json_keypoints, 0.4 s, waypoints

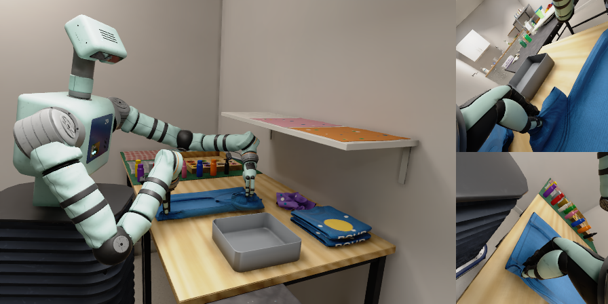R 316 25 814, 5 -13 -99, -12 98 -13, 0, tips 13 32 106, 18 44 106, 5 44 106. L 604 92 856, 3 -8 -100, -6 99 -8, 0, tips 12 -31 105, 18 -41 105, 4 -41 105. Base. Camera 454 -950 1242, 6 97 -22, 100 -6 4
{"right": {"points": [310.3, 40.6, 932.7, 316.9, 15.2, 815.2, 314.5, 34.9, 812.5], "thumb": [12.6, 32.4, 106.0], "index": [18.2, 43.8, 106.0], "middle": [5.5, 43.7, 105.5]}, "left": {"points": [600.6, 101.6, 976.0, 603.4, 102.1, 855.7, 604.7, 82.2, 857.3], "thumb": [12.0, -30.9, 104.9], "index": [18.4, -41.5, 105.3], "middle": [4.4, -41.4, 105.2]}, "base": [0.0, 0.0, 0.000]}

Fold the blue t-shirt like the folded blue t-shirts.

{"right": {"points": [302.0, 64.4, 938.0, 312.2, 29.1, 823.4, 309.5, 48.4, 818.9], "thumb": [17.8, 71.4, 85.1], "index": [14.7, 17.9, 92.0], "middle": [4.0, 32.1, 98.8]}, "left": {"points": [586.1, 141.0, 995.9, 590.1, 134.5, 875.7, 593.0, 114.9, 878.5], "thumb": [17.7, -65.4, 86.2], "index": [14.1, -16.7, 91.3], "middle": [4.4, -30.9, 98.8]}, "base": [0.1, 0.0, 0.000]}
